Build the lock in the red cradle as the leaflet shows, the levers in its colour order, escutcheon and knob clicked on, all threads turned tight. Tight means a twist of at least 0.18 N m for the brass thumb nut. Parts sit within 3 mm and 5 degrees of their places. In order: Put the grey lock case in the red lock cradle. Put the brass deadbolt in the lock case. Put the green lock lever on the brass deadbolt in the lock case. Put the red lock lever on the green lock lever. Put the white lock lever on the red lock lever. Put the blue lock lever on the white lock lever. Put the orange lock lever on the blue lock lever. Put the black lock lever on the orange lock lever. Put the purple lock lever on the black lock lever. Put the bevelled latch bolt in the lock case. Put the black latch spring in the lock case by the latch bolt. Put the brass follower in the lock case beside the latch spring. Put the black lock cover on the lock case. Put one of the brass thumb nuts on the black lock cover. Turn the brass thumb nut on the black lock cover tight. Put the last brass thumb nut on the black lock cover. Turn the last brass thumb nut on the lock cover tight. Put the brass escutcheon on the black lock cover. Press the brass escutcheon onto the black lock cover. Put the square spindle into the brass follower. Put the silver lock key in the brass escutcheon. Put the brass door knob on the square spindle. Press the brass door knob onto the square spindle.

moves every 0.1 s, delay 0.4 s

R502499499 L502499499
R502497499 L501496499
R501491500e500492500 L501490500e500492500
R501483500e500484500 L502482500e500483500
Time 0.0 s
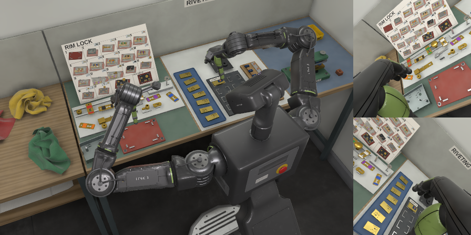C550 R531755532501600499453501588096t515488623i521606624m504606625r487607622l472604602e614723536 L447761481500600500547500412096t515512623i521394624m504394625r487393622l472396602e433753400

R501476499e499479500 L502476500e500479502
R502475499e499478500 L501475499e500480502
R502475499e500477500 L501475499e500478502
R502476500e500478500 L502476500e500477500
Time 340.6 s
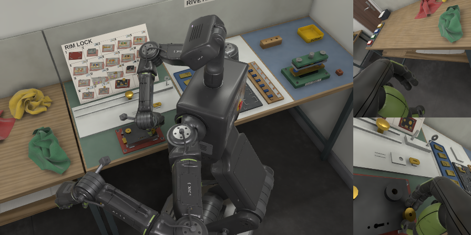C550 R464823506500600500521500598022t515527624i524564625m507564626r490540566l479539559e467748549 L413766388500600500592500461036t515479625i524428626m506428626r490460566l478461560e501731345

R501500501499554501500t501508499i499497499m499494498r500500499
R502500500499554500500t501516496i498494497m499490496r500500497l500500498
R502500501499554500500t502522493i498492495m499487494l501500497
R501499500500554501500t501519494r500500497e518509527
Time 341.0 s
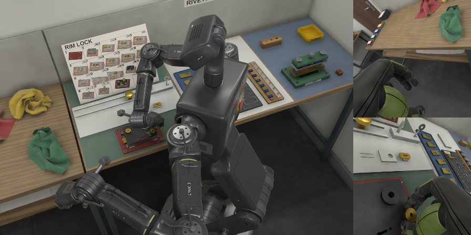C550 R464823506500600501551499586021t515525624i524559626m507564626r490540566l479539559e468751550 L413766388500600500592500461036t515479625i524428626m506428626r490460566l478461560e501731345

R501499500500554501500i498490496m499486494r500500497l501501498
R501499500500554501500i498491497m499485494r500500497l500500498e526506534
R501499500500554501500r500500497l500500498
R500499500500554501500r500500497l500500498
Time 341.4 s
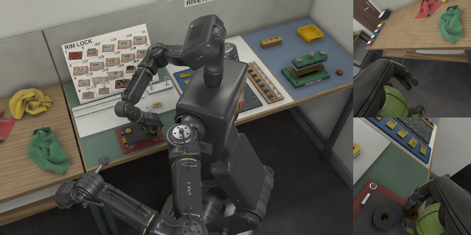C550 R464823507501600501599499511014t516531623i524556624m506564626r490540563l479539557e475759562 L413766388500600500592500461036t515479625i524428626m506428626r490460566l478461560e501731345

R499499501499554502500e538503535
R499499501500554502500m500484493r500501497l500501498
R499499501500555502500
R498500502500554502500
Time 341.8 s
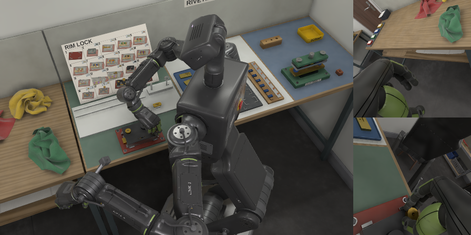C550 R465823506502600501576499434013t516532623i524556624m505564626r490540560l479540554e488762577 L413766388500600500592500461036t515479625i524428626m506428626r490460566l478461560e501731345

R498499502500551502500t499516494i498492497r499501499l500501498e538509516
R499499502500549502500e542530504
R499499502501550502500e545547492
R499500504501550501500r500501499e537546483
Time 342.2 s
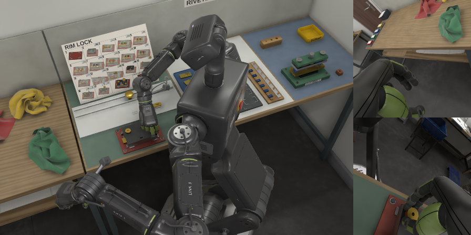C550 R465823506501600500513500401013t516532623i524556624m506564626r491541557l479541552e501763587 L413766387500600500592500461036t515479625i524428626m506428626r490460566l478461560e501731345

R498500504501552501500e526542477
R498499504502554501500
R499499505502556501500
R499499505502556501500
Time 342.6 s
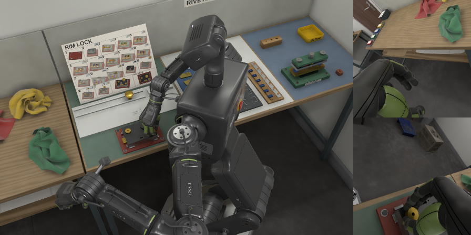C550 R465823505501600499435500424013t516533623i524556625m506565626r490542556l478542551e522779588 L413766387500600500592500461036t515479625i524428626m506428626r490460566l478461560e501731345

R499499506502556501500
R500499506502552500500e489530443
R502499505502533500500t497515495
R503499505502512500500
